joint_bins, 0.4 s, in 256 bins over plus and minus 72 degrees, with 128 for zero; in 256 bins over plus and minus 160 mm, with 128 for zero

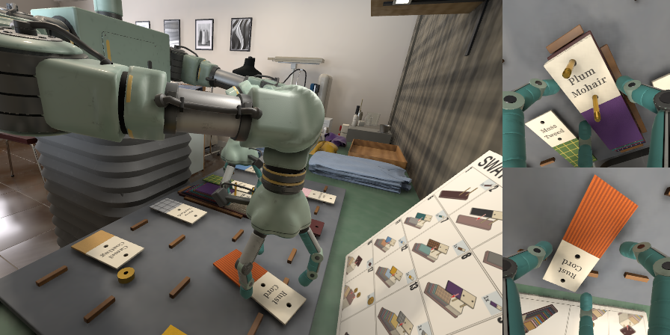R joints 80 25 -87 67 -130 103 116, 609 -184 49, 0 0 -100, 29 96 0, 92, tips 0 -55 147, 47 27 147, -47 27 147. L joints 79 18 -91 107 -136 108 -36, 431 25 52, 0 0 -100, 0 -100 0, 76, tips 0 50 147, 37 -24 146, -37 -24 146. Torso joints 347. Base. Camera 693 -482 330, -39 86 -34, 90 44 8

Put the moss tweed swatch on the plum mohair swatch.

128 128 128 128 128 128 128 166 128 128 128 128 128 128 128 128 128 137 129 132 131 135 134 127 166 128 131 128 133 125 128 123 125 128 128 128 128 128
